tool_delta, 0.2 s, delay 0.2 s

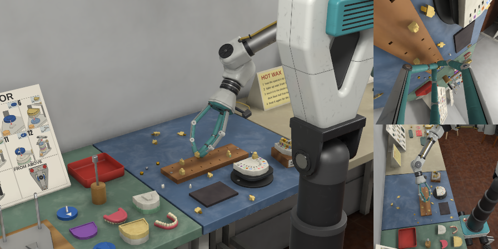R 30 814 1575, -43 72 -54, -27 -67 -69, 1, tips 0 0 197, 10 5 199, -10 1 198. Base. Camera 869, 0 42 91, 100 1 0

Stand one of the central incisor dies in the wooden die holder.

R514493509494505513499t500502499i489495496m511499497 B500500500
